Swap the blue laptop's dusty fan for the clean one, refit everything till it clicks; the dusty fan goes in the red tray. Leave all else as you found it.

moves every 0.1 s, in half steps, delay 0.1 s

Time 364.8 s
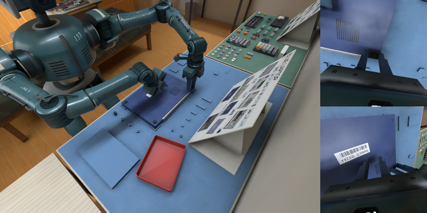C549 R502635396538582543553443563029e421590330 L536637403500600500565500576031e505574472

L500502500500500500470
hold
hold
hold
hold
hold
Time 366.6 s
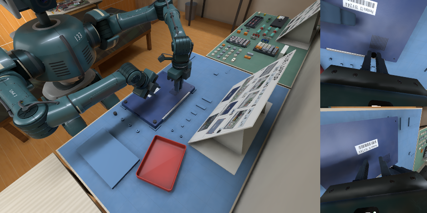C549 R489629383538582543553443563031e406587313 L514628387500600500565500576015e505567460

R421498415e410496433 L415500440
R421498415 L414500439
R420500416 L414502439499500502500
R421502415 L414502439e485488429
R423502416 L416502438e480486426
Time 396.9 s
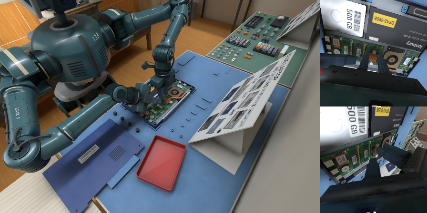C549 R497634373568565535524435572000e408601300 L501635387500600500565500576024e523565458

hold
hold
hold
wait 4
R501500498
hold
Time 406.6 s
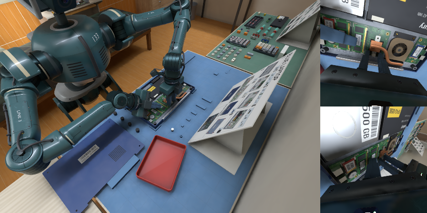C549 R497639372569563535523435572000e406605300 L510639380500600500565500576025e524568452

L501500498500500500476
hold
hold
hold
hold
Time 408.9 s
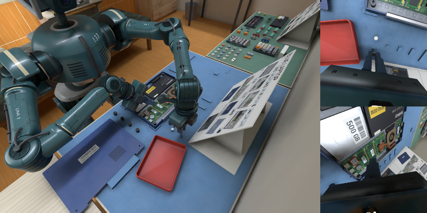C549 R489630369563575518558438553000e409599301 L518634337500600500565500576011e510572411

R470486487509532519500
R468490486506532519500
R472496487505526516500e506484502
R480500490504518511500e500484497
R490502493502510507500e498492496 L500502500
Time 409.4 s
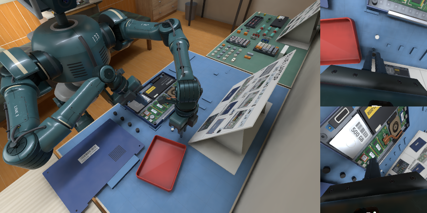C549 R481628366555583507577445532000e411595301 L518634336500600499565500576011e510572411

R497502498500504503500
hold
hold
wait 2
R498502499502514507540 L500518500
R497502498507526515540 L501534498
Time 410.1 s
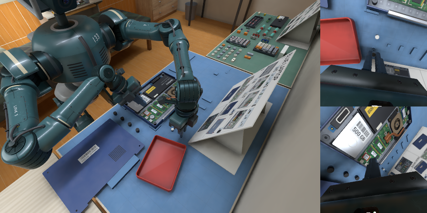C549 R481628366554584506579447530000e412595301 L518634336500600499565500576011e511573411

R497502498509532519540 L500532500
R497502498509532519540 L500520500
R497502498507532518540 L500514500
R497502498505530516540 L502512501
R497502500503518512500 L500508500
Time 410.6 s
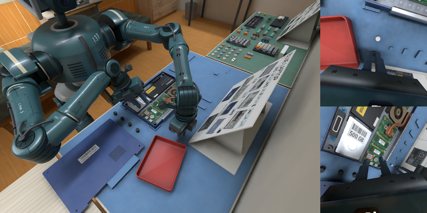C549 R480629365541591498591459501040e418593305 L518640336500600500565500576011e511576411

hold
hold
R501500498
L500506500502500501514
hold
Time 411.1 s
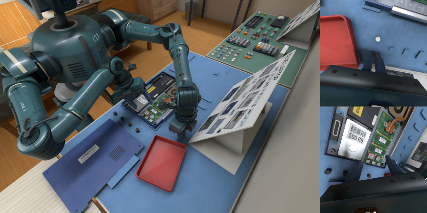C549 R479629365537593497593463496066e419593306 L518640336500600499565500576011e511576411

L500504500500500500500
hold
hold
L500488500
L502476501500502500500
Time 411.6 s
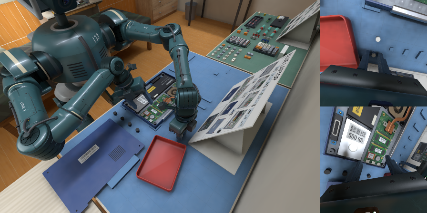C549 R480629365537593497593463496066e419593306 L518641336500600500565500576025e511577411

L502458507500512500500e501474508
L505450521500526500500e509466522
L509452552500540500500e525462553
L515464583500550500500e540470584
L520478601500552500500
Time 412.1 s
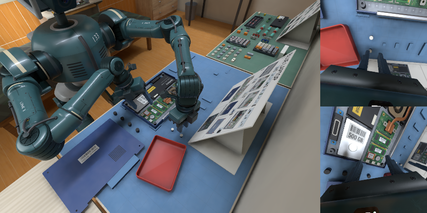C549 R480629365537593497593463496066e419593306 L519630344500600500580500560025e516568422

L520488604500554500500
L520494604500554500500
R502500501500504500500 L519496606502554501500
R516502509501512506500 L519498606502552501500e514502605
R533502519502522514500 L519498606502552501500e507504605
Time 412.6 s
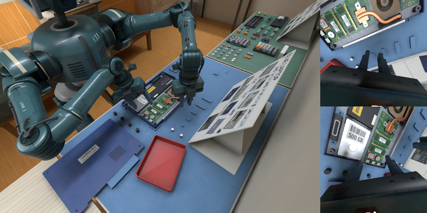C549 R480629365537593497593463494066e421592307 L525627372500600500599500515025e523568450

R550502530503532520500 L520500607502554501500e502512606
R560502537505540524500 L520500607502554501500e494514605
R565504540507544525500 L520500607500554500500
R565508543509544524500 L519500606500554500500
R564516542511544523500 L519500606503552500500
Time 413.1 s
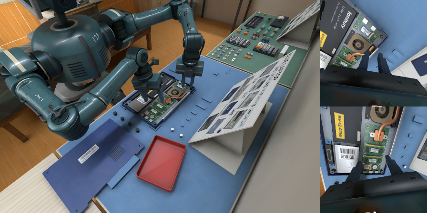C549 R494629374516598493591483462066e439590326 L530627400500600499594500466025e521572478

R557524537513542520500 L518500600503550500500
R541528528511534516500 L515500581500540500500
R524526518508522509500 L510500554500528500500
R510516507505512504500 L504500525
L501500506503504500500
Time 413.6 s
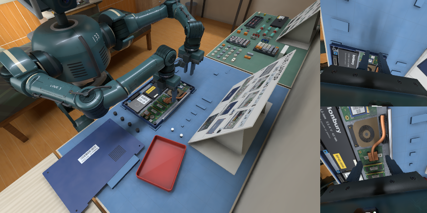C549 R506635382500600500577500436066e446592339 L534628420500600499576499435025e515578494

R501502498
hold
hold
L500500500
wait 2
R499512502 L500500500500500500540
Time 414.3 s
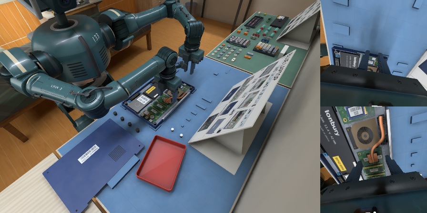C549 R506636381500600500576500435066e445592339 L534628420500600500576500435025e516577493

R499524504500502500500 L500500500500500500540
R499524504 L500500500499500502540
R499516502 L500500500499500502536
R500510500 L500500500500500500500
R500506500
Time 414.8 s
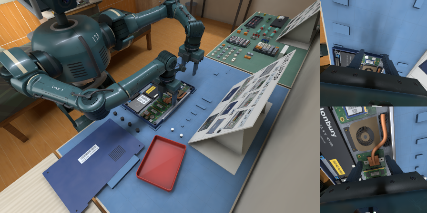C549 R506640382500600500575500434066e445595339 L534627420500600500576500435063e516577493

hold
hold
hold
R500500500500500500460
R500500500500500500460
R500500500500500500460
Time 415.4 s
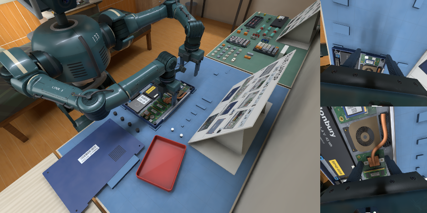C549 R506641382500600500575500434058e445595339 L534628420500600500576500435072e516577493

R500500500500500500490
R500498500500500500490
R500496500500500500490
R500488500
R500476500
R493464492 L491500488
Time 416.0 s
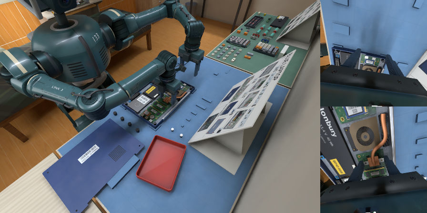C549 R505638382500600500575500434058e445593339 L534628420500600500576500435072e516577493

R480452483e492464474 L477500468
R458454466e478464446 L460500446
R434468448e460484423 L450500433e522478444
R416484438e445492410 L443504428e521474441
R410490433e435482410 L443510426e522476434
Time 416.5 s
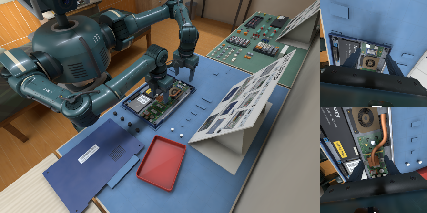C549 R495629374501600500575500434058e440588329 L525627409500600500576500435072e519575485

R408498432e429490415 L451524439e518492439
R411498432 L468526456
R412500435500498503500 L482522477
R410500433 L493512492
R410500433
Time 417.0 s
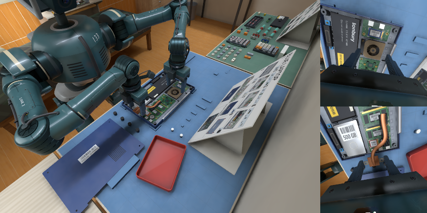C549 R469628355500600500576500435058e416587304 L516633397500600501576500435072e523572471

R410500433500500500500
R421502442
R439502455
R463500473
R487500488499500502500
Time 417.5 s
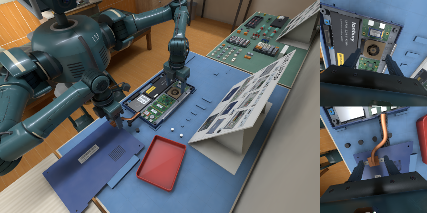C549 R450628342500600500576500435058e395588294 L516633397500600500576500435072e523572472

R498500496
hold
hold
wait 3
L498522499
L497542500
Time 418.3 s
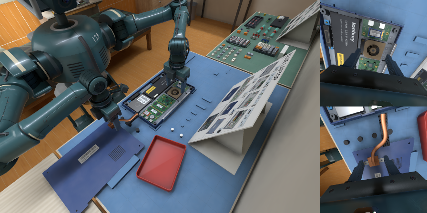C549 R450628342500600500576500435058e395588294 L516633397500600500576500435072e523573471

L499540502
L500524500
L500512500
L500506500
hold
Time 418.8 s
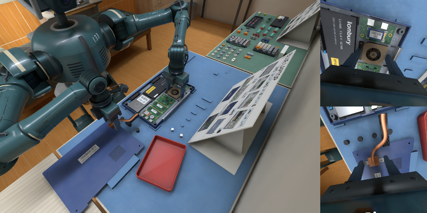C549 R450628342500600500576500435058e395588294 L515641397500600500576500435072e524575471

hold
L500502500500500500460
L500502500500500500460
L500502500498500499460
L500502500498500499460
L500502500500500500490
L500502500500500500490
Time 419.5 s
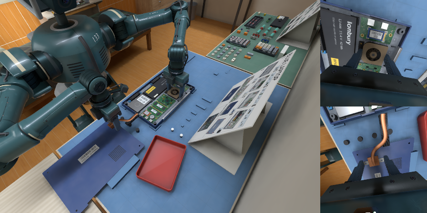C549 R450628342500600500576500435058e395588294 L515641397500600500576500435063e524575471

L500500500500500500490
L500498500
L500490500
L500476500
L498464493
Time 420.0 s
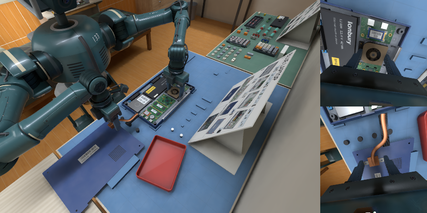C549 R450628342500600500576500435058e395588294 L515639397500600500576500435063e524575471

L491454478e500476480
L480456456e502470457
L469470430e505476426
L460486413e503482408
R500500500 L456494408e499486404
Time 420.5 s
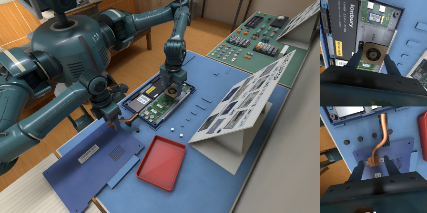C549 R450628342500600500576500435058e395588294 L509630383500600501576501435063e524569457

L458496409497500500500e491490404
L458498409e486494408
L459498407e480496406
L458500409e473498405
L458500409e468500409
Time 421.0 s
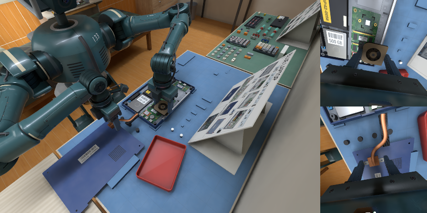C549 R450628342500600500576500435058e395588294 L498629359500600500576500435063e519567431

L458502409e462504410
L458500409e455504412
L458500409
L464500421
L474500441
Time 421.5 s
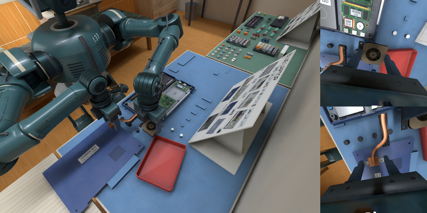C549 R450628342500600500576500435058e395588294 L486629336500600500576500435063e507569408

L485500464
hold
L500500497
hold
hold
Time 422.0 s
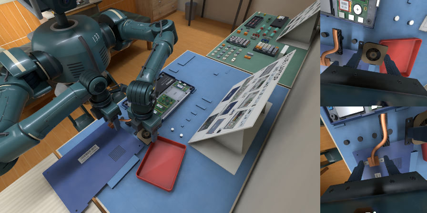C549 R450628342500600500576500435058e395588294 L484629331500600500576500435063e504570404

B504500500
B516500500
B532500500
L504502498502500501500 B544499500
B545499500
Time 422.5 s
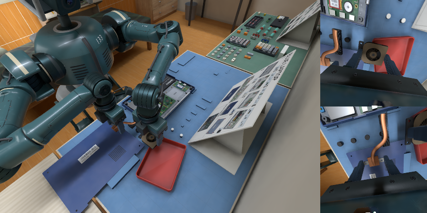C549 R457628336500600500576500435058e400588290 L491629326500600499576499435063e509570400

L498500499 B536500500
B519500500
hold
hold
hold
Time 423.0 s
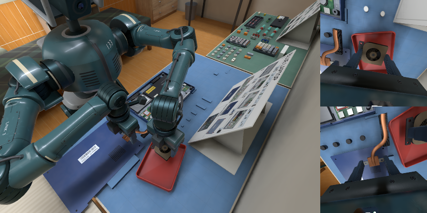C549 R466628328500600500576500435058e412588280 L500629317500600500576500435063e520570390

hold
hold
hold
L502538501
L505572504
L502566504
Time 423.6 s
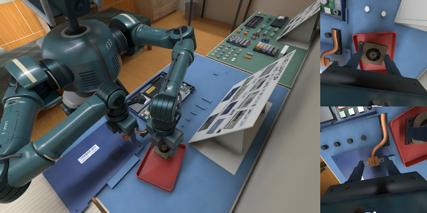C549 R466628328500600500576500435058e411588280 L500634318500600500576500435063e521574390

L502536501
L500516500
L500510500
L500506500
hold
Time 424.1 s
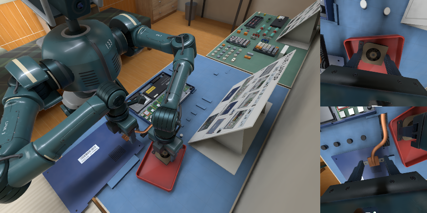C549 R466628328500600500576500435058e411588280 L501642318500600500576500435063e521577390

hold
hold
L500502500
hold
hold
L500502500500500500511
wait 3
